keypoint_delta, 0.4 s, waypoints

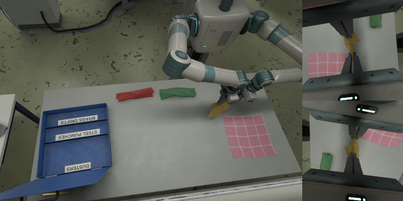R 458 997 500, 2 100 1, 16 1 -99, 2. L 536 1016 516, -26 97 -4, -16 -1 99, 7. Base. Camera 2045, 3 89 45, 100 -4 0

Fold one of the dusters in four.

R487499486502500489500499498 L487499485499501498500499489 B500500500
